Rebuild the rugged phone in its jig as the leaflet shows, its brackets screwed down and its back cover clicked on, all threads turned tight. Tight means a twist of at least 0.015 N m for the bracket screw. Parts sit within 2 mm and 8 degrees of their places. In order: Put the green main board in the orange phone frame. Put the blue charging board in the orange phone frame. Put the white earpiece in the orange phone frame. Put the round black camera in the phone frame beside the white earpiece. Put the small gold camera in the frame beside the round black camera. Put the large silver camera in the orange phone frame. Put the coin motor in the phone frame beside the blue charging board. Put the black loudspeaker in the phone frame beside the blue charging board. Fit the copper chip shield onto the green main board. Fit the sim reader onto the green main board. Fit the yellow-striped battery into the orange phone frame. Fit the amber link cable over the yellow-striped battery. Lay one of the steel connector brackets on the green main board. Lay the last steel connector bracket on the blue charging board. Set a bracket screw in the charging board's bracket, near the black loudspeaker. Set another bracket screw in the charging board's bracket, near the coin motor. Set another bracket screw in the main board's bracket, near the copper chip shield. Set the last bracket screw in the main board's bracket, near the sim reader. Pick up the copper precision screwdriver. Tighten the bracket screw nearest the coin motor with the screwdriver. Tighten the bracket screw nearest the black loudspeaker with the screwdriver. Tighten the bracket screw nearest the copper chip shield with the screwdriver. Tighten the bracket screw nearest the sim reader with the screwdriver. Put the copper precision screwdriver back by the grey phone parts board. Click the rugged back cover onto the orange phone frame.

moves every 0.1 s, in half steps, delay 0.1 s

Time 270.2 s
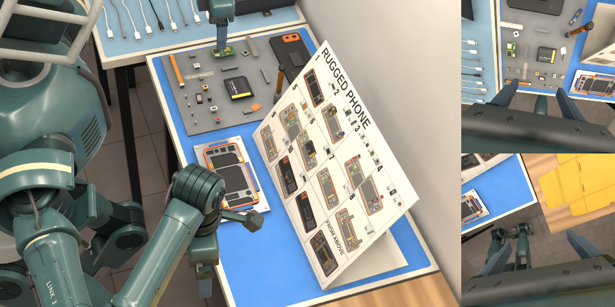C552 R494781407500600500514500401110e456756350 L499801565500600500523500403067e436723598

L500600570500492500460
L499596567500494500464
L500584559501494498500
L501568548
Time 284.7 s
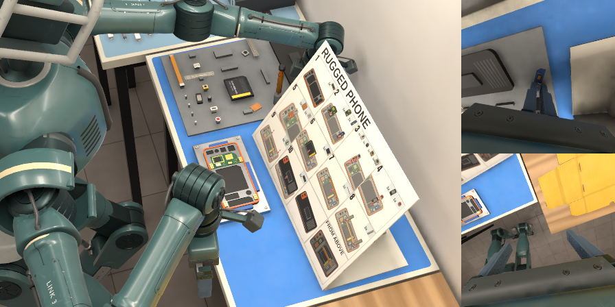C552 R494781407500600500514500401110e456756350 L546838551475597504484500401008e486776553

hold
L499488502
L499472502
L501446503
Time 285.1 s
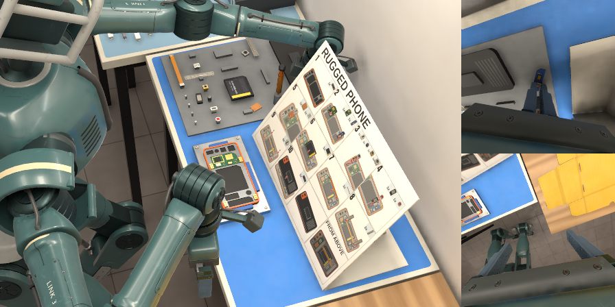C552 R494781407500600500514500401110e456756350 L546836551475597504485500401007e486776554

L499430508499498502500
L496440529499496502500
L494460543500496500500
L494482543500496500500
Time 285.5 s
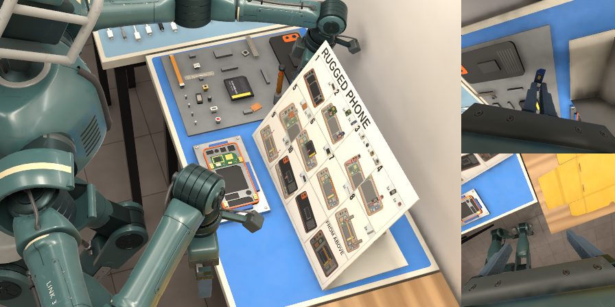C552 R494781407500600500514500401110e456756350 L546824555474597504486500401007e485771558

L496492533e493488517
L496500524500498500500
L492500523500498500500
L471500527500494500500
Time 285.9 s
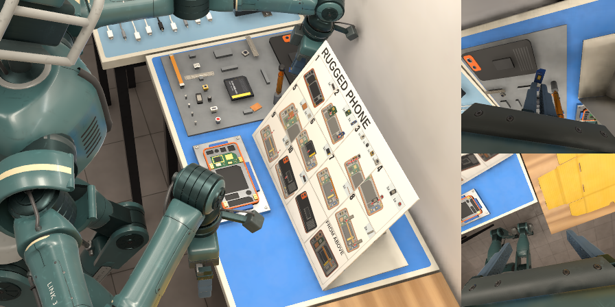C552 R494781407500600500514500401110e457757350 L545822562475597503488500401007e484769562

L446502529500490500500
L426502514500490500500
L414500491500490500500
L404498476500490500500e429502583
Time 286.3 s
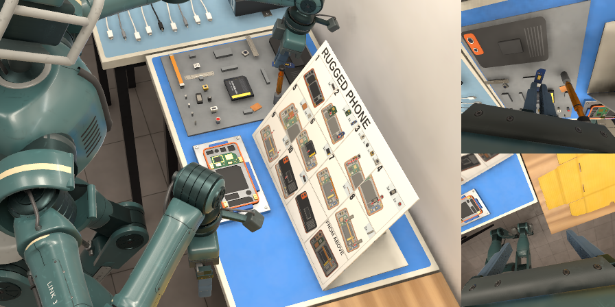C552 R494781407500600500514500401110e457757350 L533823566475597502494501400007e475772579

L395498465499490502500e429494572
L393500449497488501500
L401502431497488501500
L423500412499486502500
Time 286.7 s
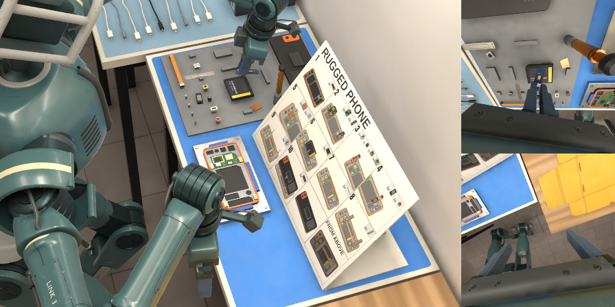C552 R494781407499600500514500401110e456756350 L511822558476597500503500400007e461773594

L452498394499486502500
L480500380499488502500
L503500377499488502500
L514500377499488502500e567506431
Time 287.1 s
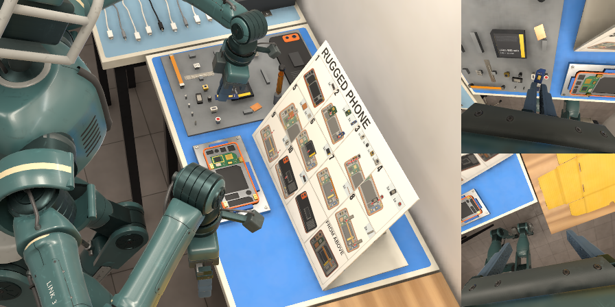C552 R494781407500600500514500401110e456756350 L503822536476597498512501401007e462776592

L520500380499490502500
L520500380498490499500
L520500380498488499500
L520500380500488500500
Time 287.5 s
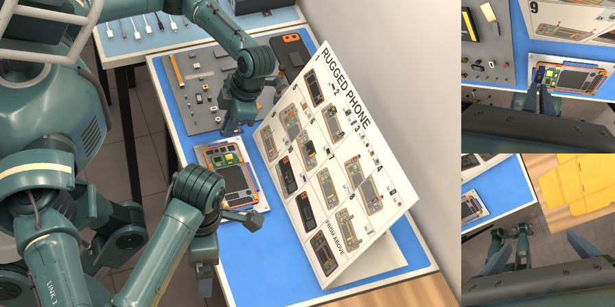C552 R494781407500600500514500401110e456756350 L506822509475597495520500402007e476778576

L519500382500490500500
L519504386498490499500
L518512399498490499500e525498413
L513524421e515500430
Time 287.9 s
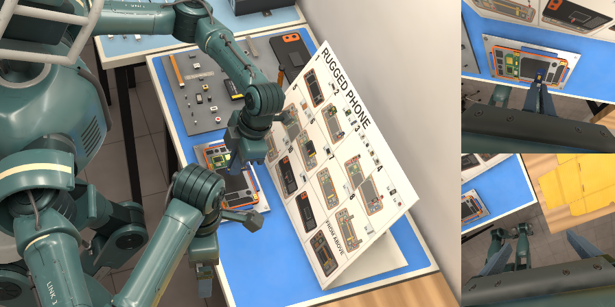C552 R494781407500600500514500401110e456756350 L510824482475597493529501404007e486779550

L509538449499496497500
L504542476
L503534493500498500500
L501520498
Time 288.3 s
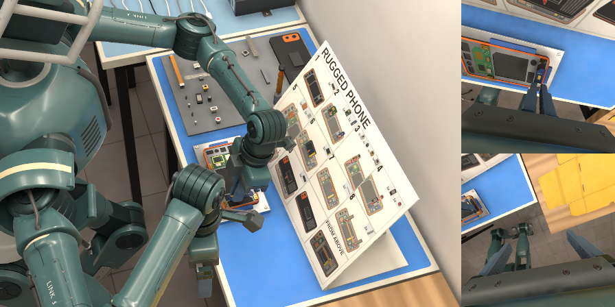C552 R494781407500600500514500401110e456756350 L511831475476597493531501405007e486781543

hold
hold
hold
hold
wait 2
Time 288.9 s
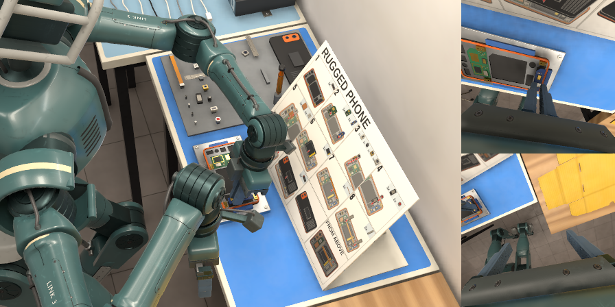C552 R494781407500600500514500401110e456756350 L511832475476597493531501405007e486782543

hold
L500508500
L500514500498500499500
L500516500
L500512500
hold
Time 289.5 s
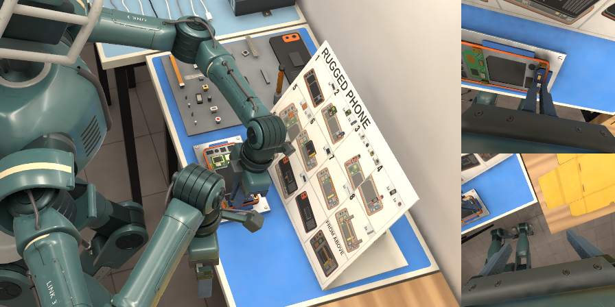C552 R494781407500600500514500401110e456756350 L511834475476597492531500405007e486783544

L500502500
hold
hold
L500502500500500500507
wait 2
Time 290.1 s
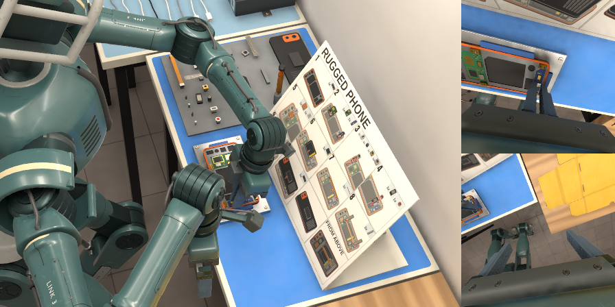C552 R494781407500600500514500401110e456756350 L511835475476597492531500405014e486784544

hold
L501498498501500498500
L503490499503500493500
L504488500505500483500
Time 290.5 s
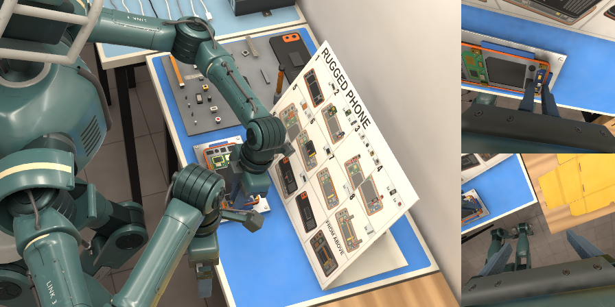C552 R494781407500600500514500401110e456756350 L511835475477597492531500405014e486783544

L507492503510500472500
L507498503512500468500
L507500503509500475500
L504500502504500486500
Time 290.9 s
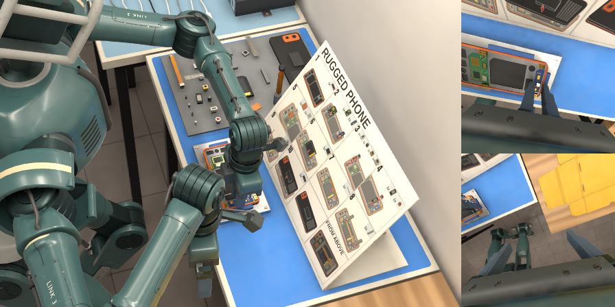C552 R494781407500600500514500401110e456756350 L513833475497600499530500405014e486781545

L502500501
L500500500501500498497
hold
L500500500500500500497
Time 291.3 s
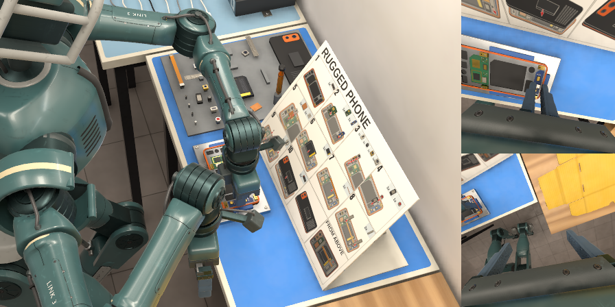C552 R494781407500600500514500401110e456756350 L513833475501600500531500405011e486780546

hold
L500500500499500502497
hold
L500500500500500500500
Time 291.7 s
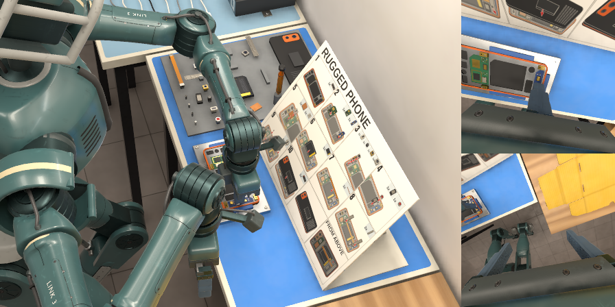C552 R494781407500600500514500401110e456756350 L513833475500600500531500405000e486780546

hold
L500504500
L500508500
L500512500
L500512500
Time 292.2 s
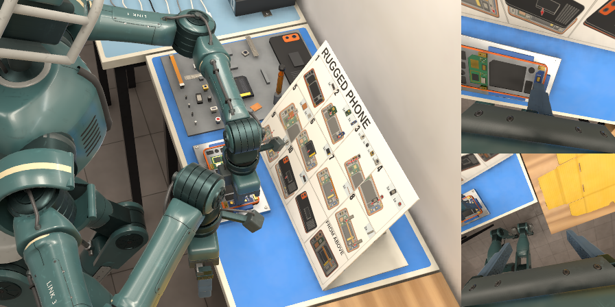C552 R494781407500600500514500401110e456756350 L513835475501600500531500405000e486781546

L500508500
L500504500
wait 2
L499490502
L499480508500500500520
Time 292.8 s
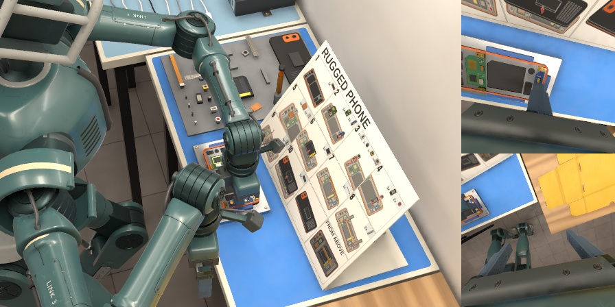C552 R494781407500600500514500401110e456756350 L513835475500600500531500405000e486781546

L492478538e497486538
L481486573e487490571
L476492601e473494597
L472496614e460498607
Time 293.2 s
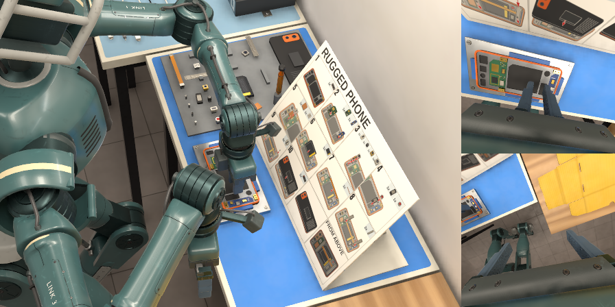C552 R494781407500600500514500401110e456756350 L511832486501600500531500405020e485779554

L472498619e451494607
L471500621
L472500619
L470498618
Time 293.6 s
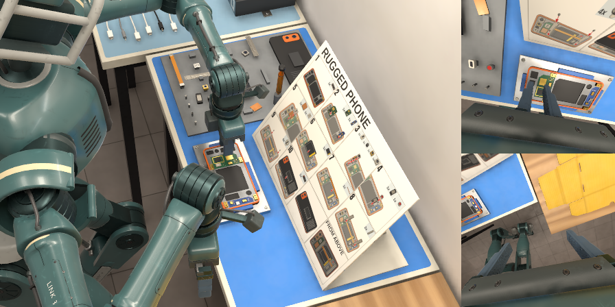C552 R494781407500600500514500401110e456756350 L505831515501600499531499405020e471778583

L472500610
L477500597502500501500
L483502580
L486502562
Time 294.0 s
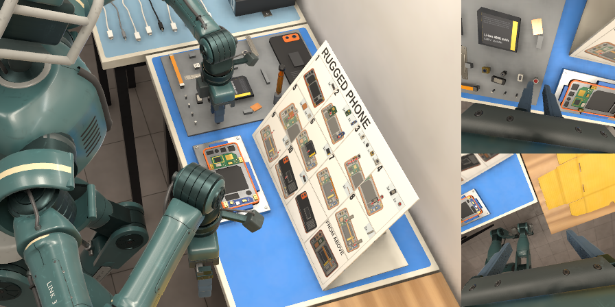C552 R494781407500600500514500401110e456756350 L500831534501600500531500405020e459776595

L491506540e468490523
L495508522
L498506510
L499502502
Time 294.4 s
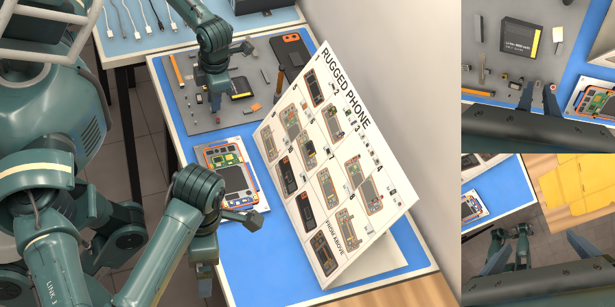C552 R494781407500600500514500401110e456756350 L498832542501600500531500405020e452775601

hold
hold
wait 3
L500508500
L501516498
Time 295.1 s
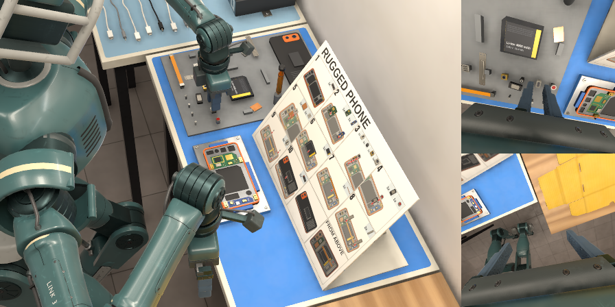C552 R494781407500600500514500401110e456756350 L498832542501600500531500405020e451775601

L501518498
L500514500500500500497
L499508502
L500504500500500500497
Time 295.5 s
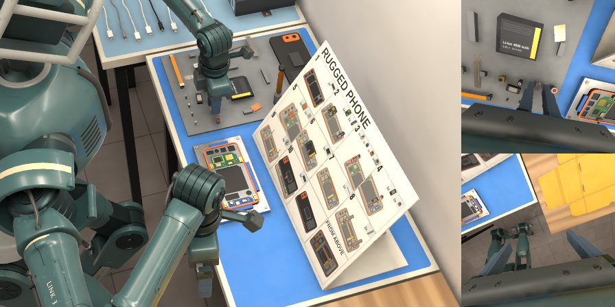C552 R494781407500600500514500401110e456756350 L498836542501600500531500405017e451776600

L500502500
L500502500500500500497
hold
L500500500500500500497
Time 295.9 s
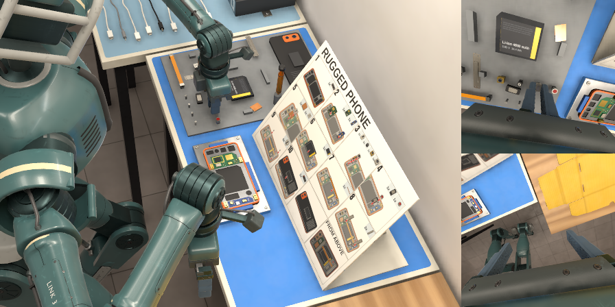C552 R494781407500600500514500401110e456756350 L498836542501600500531500405012e451776600

hold
hold
hold
L500500500500500500497
hold
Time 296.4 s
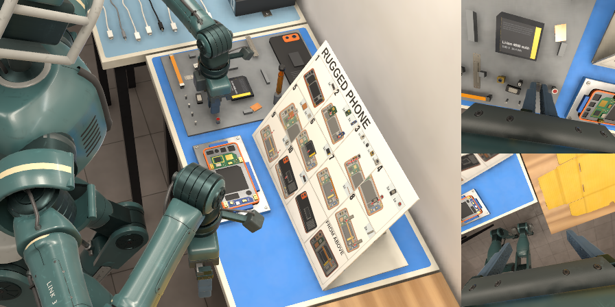C552 R494781407500600500514500401110e456756350 L498836542501600500531500405009e451776600

hold
L500484500
L501472492
L499472456
L497482418
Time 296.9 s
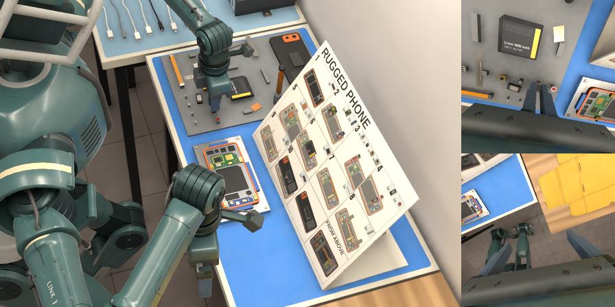C552 R494781407500600500514500401110e456756350 L498833540501600500531500405009e454776599

L496490394e573508442
L497498392e574506434
L498502405e563510436
L496504424
